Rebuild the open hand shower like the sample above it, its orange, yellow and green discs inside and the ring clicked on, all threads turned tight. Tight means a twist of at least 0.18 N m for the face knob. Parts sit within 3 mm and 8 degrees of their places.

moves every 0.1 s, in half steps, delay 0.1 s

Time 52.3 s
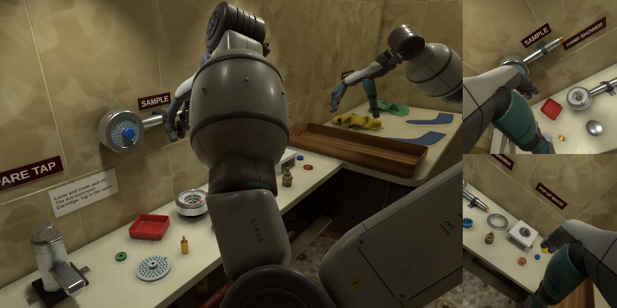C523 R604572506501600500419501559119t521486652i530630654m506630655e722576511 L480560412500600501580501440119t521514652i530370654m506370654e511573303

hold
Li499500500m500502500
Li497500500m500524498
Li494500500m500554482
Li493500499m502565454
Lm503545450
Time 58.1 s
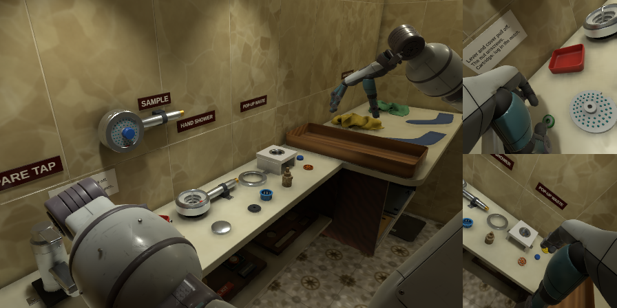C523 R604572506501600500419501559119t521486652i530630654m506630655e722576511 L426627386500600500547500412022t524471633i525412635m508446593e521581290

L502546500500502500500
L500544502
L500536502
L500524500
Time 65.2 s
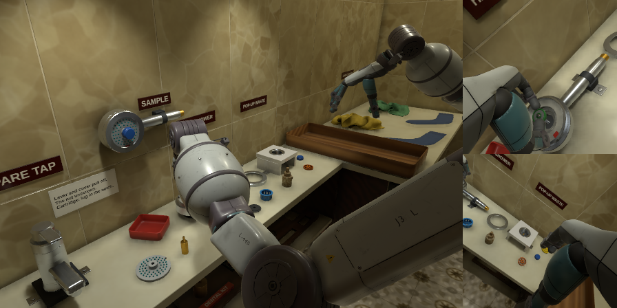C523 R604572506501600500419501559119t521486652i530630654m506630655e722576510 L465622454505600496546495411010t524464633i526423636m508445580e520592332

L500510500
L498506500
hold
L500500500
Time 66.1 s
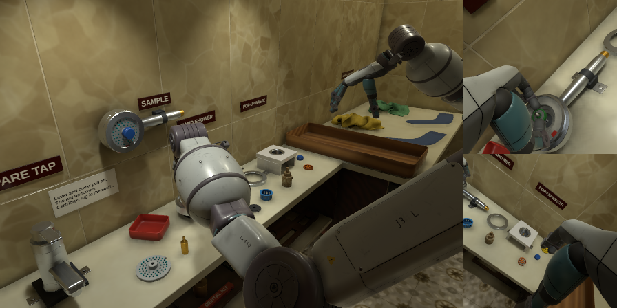C523 R604572506501600500419501559119t521486652i529630654m506624654e722576510 L465624454505600496546495411010t524464633i526423636m508445580e520592332

Ri493500499m502438446
Rm502464454
hold
Rm501497491
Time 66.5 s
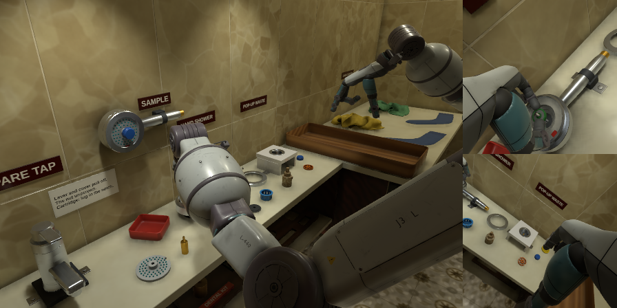C523 R604572506501600500419501559086t521486652i522629653m508556601e722576510 L465624454505600496546495411010t524464633i526423636m508445579e520592332

Rm501499493
hold
R498504502500498500500t500502501i500491502 Lt501497499i501504498
R491516507500492500500t500506501i500487502 Lt500499500i500501500
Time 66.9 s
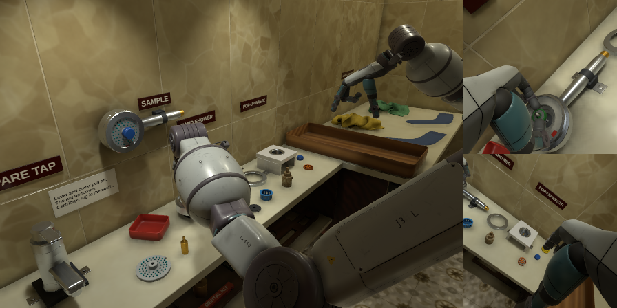C523 R604572506501600500419501559085t521486652i521629653m509554593e722576510 L465624454505600496546495411010t524464633i526423635m508445579e520592332

R484530512502486500500t500509501i500486501 Lt500501500i500499500
R476544517502478500500t500511501i500489500
R471550521502470500500t500511501i500490500 Lt500501500i500498500
R469552523502464500500i500490498 Lt500502500
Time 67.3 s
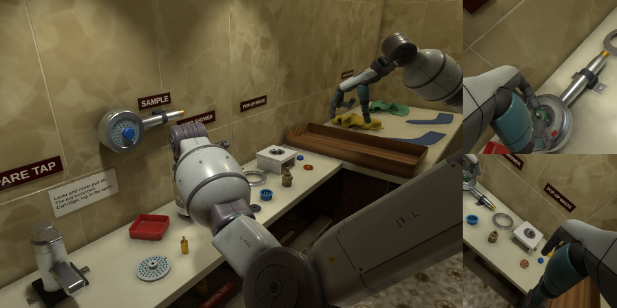C523 R600579509501600501413500549064t522498655i522611654m509554593e724577509 L465624454505600496546495411012t524465633i526422636m508445579e520592332

R471552523504464502500t500504499i501490492 Lt500504500i499494500m500501506
R473550521504464502500t500506499i502490486 Lt500505500i499493500m500502509
R476546519504464502500t500509499i502493486 L500496498500498500500t500502500m500502509
R476544519502462500500t500508497i501497492e494508499 L500480498500494500500m500500507
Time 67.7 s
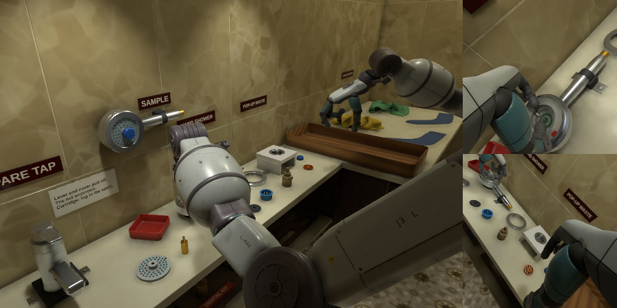C523 R595589514500600503403499525048t522506653i523596643m509554593e725578507 L465624454505600496546495411019t524470633i525415636m508446586e520592332

R476544517502462500500t501509492i501498495 L501464490500490500500m500499505
R474544517502464502500t502511484 L505454470502484502500
R476542517504464502500t502511486i501498498 L512452447502476504500
R476542515504464500500t500513499i501491497m500500498 L519456424502468504500m500500501
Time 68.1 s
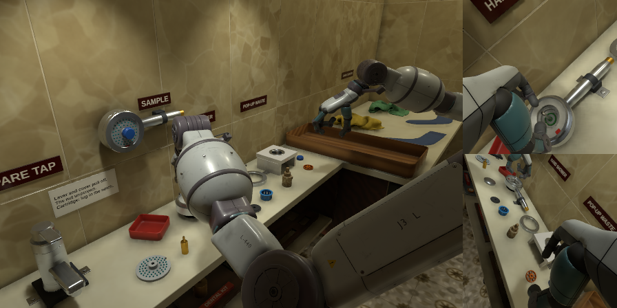C523 R589598518499600504400499498032t524521641i525592636m509554593e723580508 L466617450504600498554496416019t524470633i525414636m508446592e520592330

R476540517504464500500t499497503i500500499m499500500 L524456412502464504500
R476542519502464500500t500498494m500500501 L527460404500462504500
R476544519502462500500i499505501m500500501 L527460406500464504500e515496421
R476546519504462500500 L526462410500472502500
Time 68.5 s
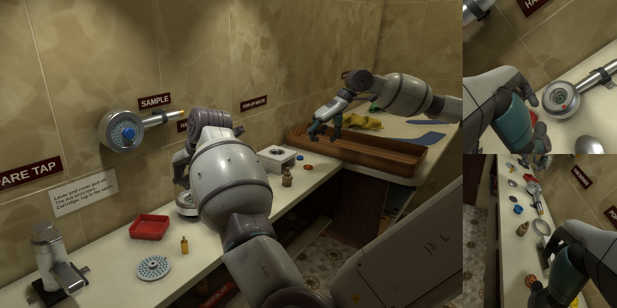C523 R585607521497600506404499472029t524524637i525591634m508554593e718581509 L470608432501600500574499432019t524470633i525414636m508446593e523593315

R474548519504464500500 L525468418500482502500
R473550521504464500500 L520474430498492500500
R471550523502464500500 L517478444
R471552521502468500500 L511484459
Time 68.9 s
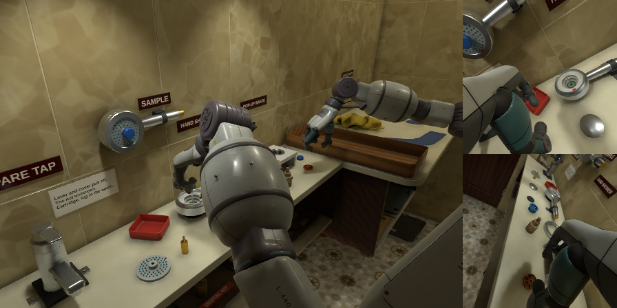C523 R579617526494600507415499448029t524524633i524592635m508554593e709584510 L475601417499600500581501441019t524470633i525414636m508446593e526592300

R476550519502472500500 L507490471
R484544512504478498500 L504496484
R491530507504486500500
R498518502502494500500
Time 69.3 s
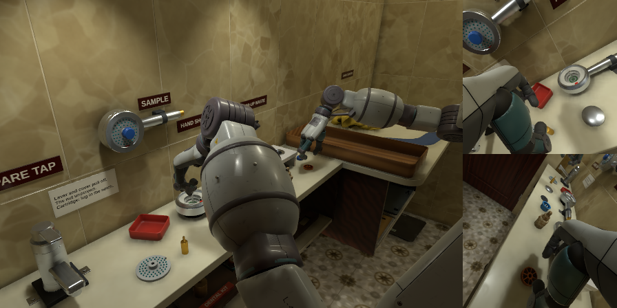C523 R575626529493599508426500433029t524524633i524593635m508554593e700587511 L476599411500600500581500441019t524470633i525414636m508446593e526589293

R500506502500498500500
hold
L500500500
R500504500
R500518502
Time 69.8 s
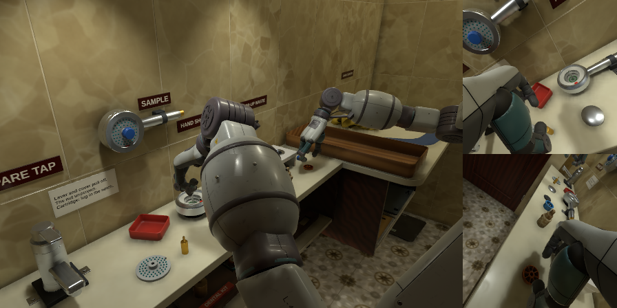C523 R575628529493599508427500432029t524524633i524593635m508554593e699588511 L476599411500600500581500441019t524470633i525414636m508446593e526589294

R498532502
R498542502
R500540502
R500532500
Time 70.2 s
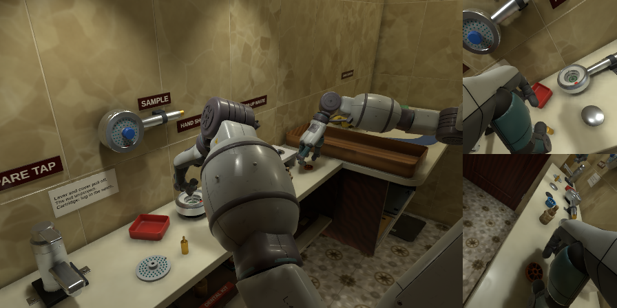C523 R574633530493599507427500432029t524524633i524593635m508554593e698589509 L476599411500600500581500441019t524470633i525414636m508446593e526589294

R500520500
R500510500
hold
hold
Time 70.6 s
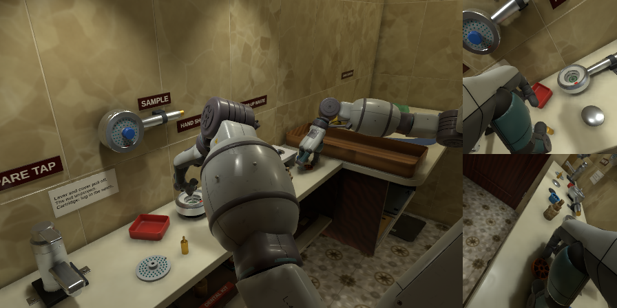C523 R574638530493599507427500432029t524524633i524593634m508554593e698591508 L476599411500600500581500441019t524470633i525414636m508446593e526589294

Rt500502500i500498500
Rt500505500i500495500
Ri500495501
Rt500504500i500496501
Rt500503500i500496501
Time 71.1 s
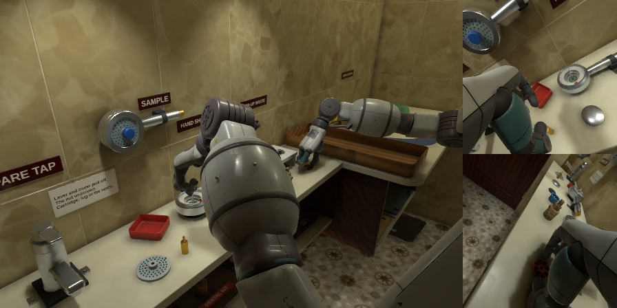C523 R574638529493599507427500432023t524528633i525589635m508554593e698591508 L476599411500600500581500441019t524470633i525414636m508446593e526589293

Ri500495500
Rt500502500i500495500
Rt500498500i500499500
Rt500500499i500499500m500500499
Rt500502499i500498499m500500496
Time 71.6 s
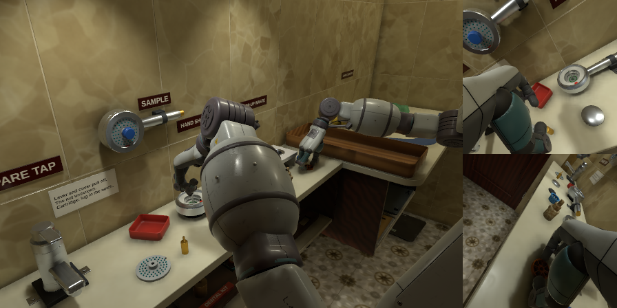C523 R574638529493599507427500432020t524529633i525585635m508554593e698591508 L476599411500600500581500441019t524470633i525414636m508446593e526589294

hold
Rt500503500i500497500m500500496
Rm500500496
Ri500496500m500500496
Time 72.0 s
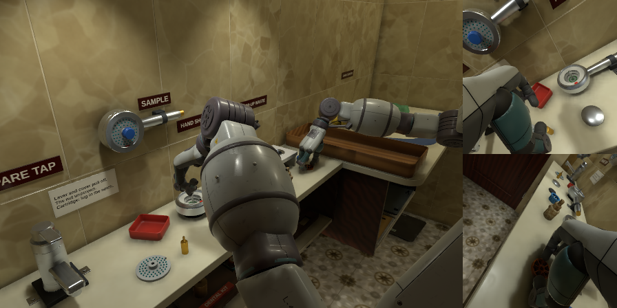C523 R574638530493599507427500432018t524531633i525585635m509554588e698591508 L476599411500600500581500441019t524470633i525414636m508446593e526589294

hold
R500502500
R500500500
R500498500
hold
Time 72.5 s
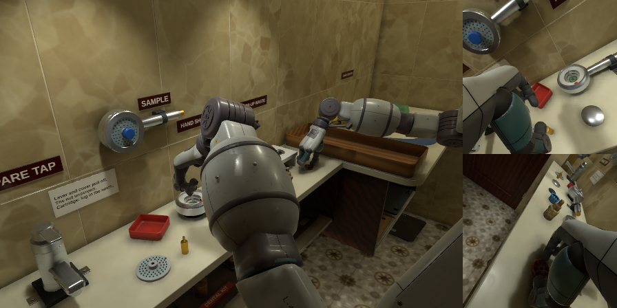C523 R574638530493599507427500432018t524531633i525584635m509554585e698591508 L476599411500600500581500441019t524470633i525414636m508446593e526589294

R500496500t501504499i501496498m500500499
R500494500
R500492502
R500490502t500505498i501495498m500501498
